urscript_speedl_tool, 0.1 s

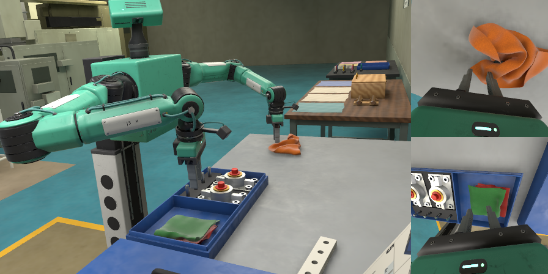R -52 365 887, 2 99 14, -22 15 -97, 33. L 294 492 1621, -1 100 1, -4 1 -100, 34. Base. Camera 526, -2 27 96, 100 7 0

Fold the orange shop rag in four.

speedl(in_tool([0.000, 0.000, 0.000, 0.00, 0.00, 0.00]), a=5) # right
rq_move(179) # right
speedl(in_tool([0.000, 0.006, 0.038, 0.00, 0.00, 0.00]), a=5) # left
rq_move(176) # left
set_base([0.000, 0.000, 0.00])
